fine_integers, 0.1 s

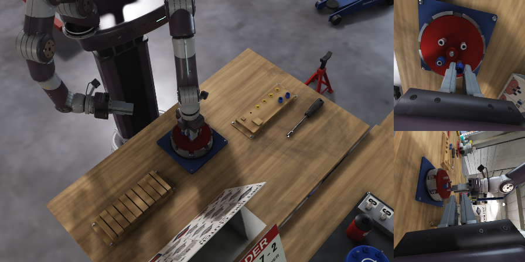R 315 -179 1039, 56 81 -19, 12 15 98, 12. L 484 -32 963, -1 1 -100, 98 19 0, 18. Base. Camera 1194 -457 2173, -48 30 -82, 56 83 -2
31487,-17884,103859,6644,20730,17104,1218,48419,-3243,96332,-19966,-24143,-19,1793,0,0,0

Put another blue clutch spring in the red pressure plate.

31513,-17871,103858,6650,20740,17100,1218,48458,-3220,95737,-19971,-24150,-22,0,6,2,3
